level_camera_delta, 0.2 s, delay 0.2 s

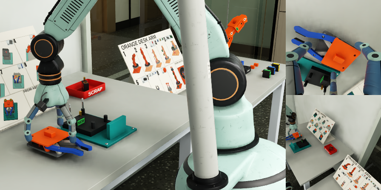R -245 536 1117, 0 100 1, -83 0 56, 122, tips 0 -69 147, 60 35 146, -60 35 146. Base. Camera 1443, 0 35 94, 100 -1 0

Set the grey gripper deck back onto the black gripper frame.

R500530501500500500501t500499500i501500500m499500500 B500500500
